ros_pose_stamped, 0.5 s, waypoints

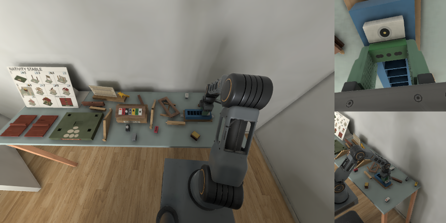R 516 -55 67, -1 0 -100, -100 -5 1, 43. Base. Head 4 52. Camera 13 172 690, 61 4 -79, 7 -100 0
pose: {position: {x: 0.5158, y: -0.0549, z: 0.0670}, orientation: {x: 0.723, y: -0.690, z: -0.003, w: 0.003}}
gripper: {position: 0.0426}
base: {forward: 0.0000, left: 0.0000, turn_left: 0.000}
head: {pan: 0.069, tilt: 0.916}

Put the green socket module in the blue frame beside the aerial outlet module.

pose: {position: {x: 0.5159, y: -0.0549, z: 0.0590}, orientation: {x: 0.723, y: -0.690, z: -0.004, w: 0.003}}
gripper: {position: 0.0329}
